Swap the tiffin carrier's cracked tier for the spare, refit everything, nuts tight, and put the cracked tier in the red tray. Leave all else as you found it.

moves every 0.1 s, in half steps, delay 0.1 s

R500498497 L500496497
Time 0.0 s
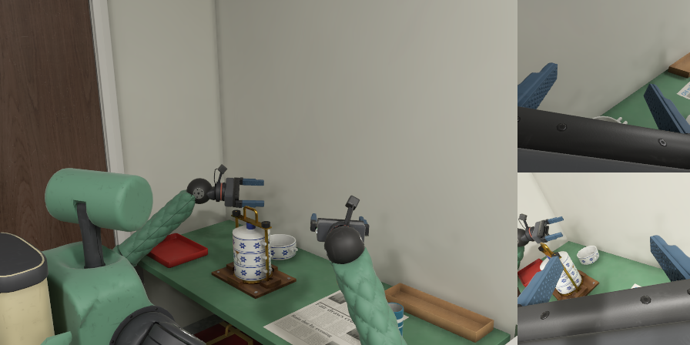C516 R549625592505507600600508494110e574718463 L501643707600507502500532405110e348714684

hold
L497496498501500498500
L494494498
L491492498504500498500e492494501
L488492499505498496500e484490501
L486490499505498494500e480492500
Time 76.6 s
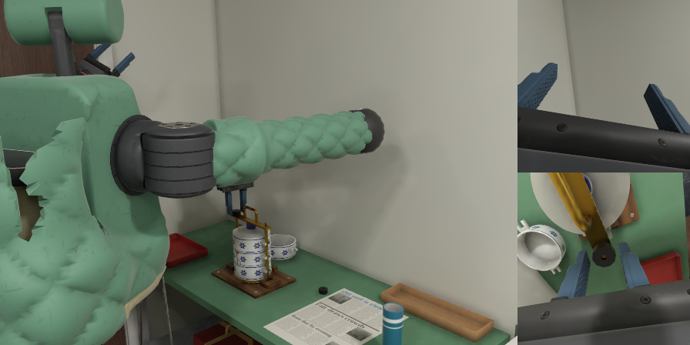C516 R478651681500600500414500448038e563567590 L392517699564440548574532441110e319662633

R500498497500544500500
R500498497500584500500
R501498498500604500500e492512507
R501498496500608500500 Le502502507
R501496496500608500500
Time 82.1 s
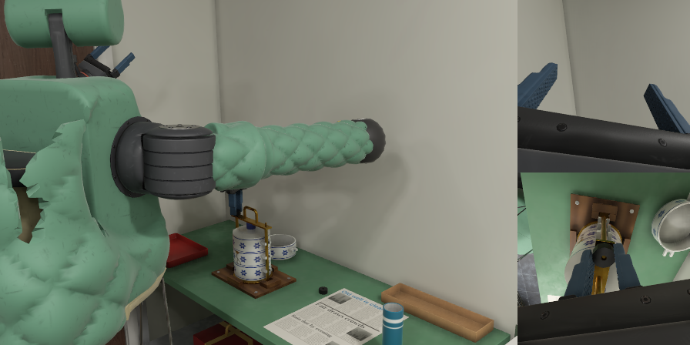C516 R478651681500600501538500593026e563573589 L392518699564440548574532441110e319663634

R502496497498394499500e493490510
R502496497500392500500
R502496497500394500500
R504496498500394500500
R504496498501394498500
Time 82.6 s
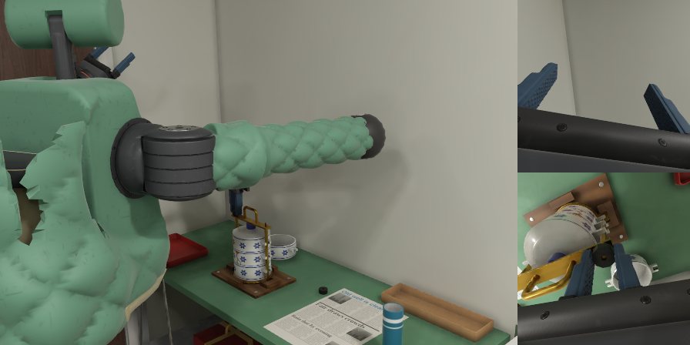C516 R478651681499600500441499581026e563570590 L392517699564440548574532441110e320663634

R504496498501394498500e489496511
R502496497501392498500 Le495496496
R501496498501394498500
R502496497501394498500
R501496498501402498500e489494511
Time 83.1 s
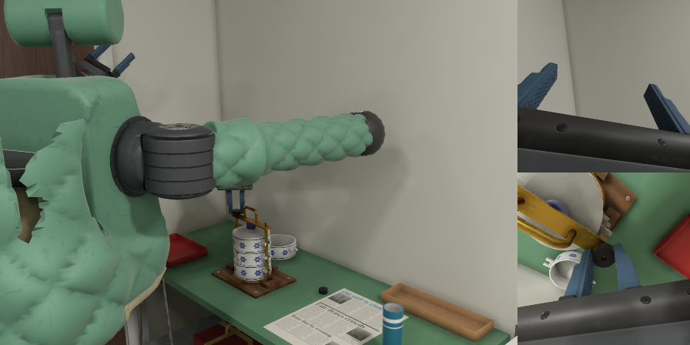C516 R478651681500600500400500493026e563568590 L392518699564440548574532441110e319663633

R501496498501438498500 Le499498502
hold
hold
R501496498500500500500
hold
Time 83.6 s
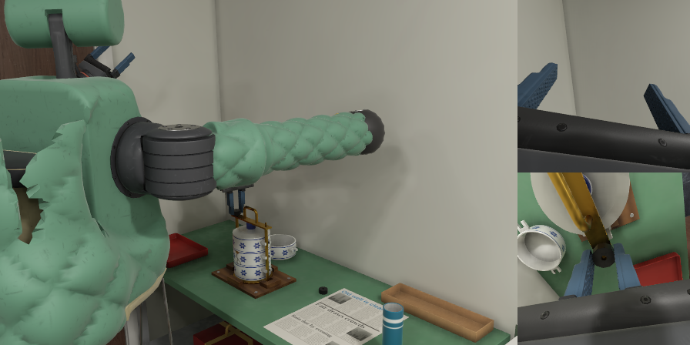C516 R478651681500600500414500448026e563568590 L392517699564440548574532441110e319663634

hold
hold
hold
R501496498500500500512
hold
hold
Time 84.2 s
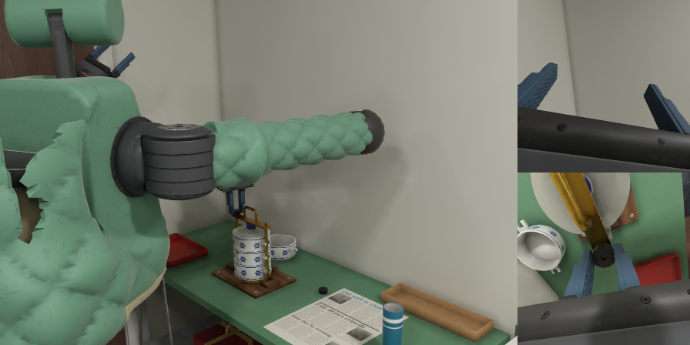C516 R478651681500600499415500448036e562568590 L392517699564440548574532441110e319663633

hold
R501498496501526498500e491502508
R501498496501568498500 Le499498502
R501496496502596501500e496508505
R501498496502606501500 Le502504507
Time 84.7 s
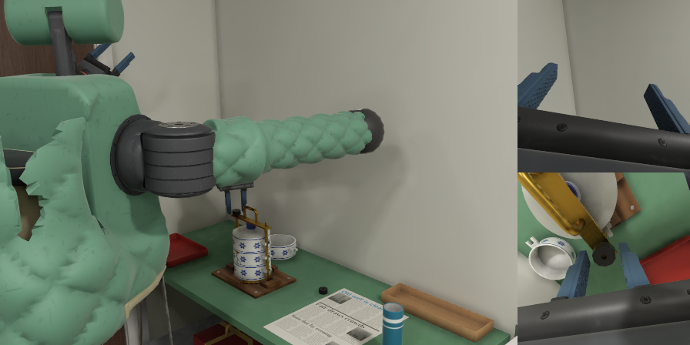C516 R478651681500600500402500479038e562567591 L392518699564440547574532441110e319662633

R501492498500606500500
R500498497499608502500
R501500496500606500500
R502496497500608500500
R500496497500608500500
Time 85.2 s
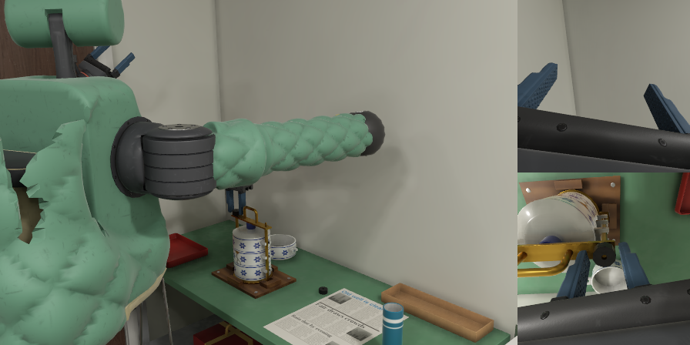C516 R478650681500600500430500571038e563569590 L392517699564440548574532441110e319663633

R500498497500608500500
R500498497500606500500
R502498497500608500500
R502496497500608500500
R500496497501604498500
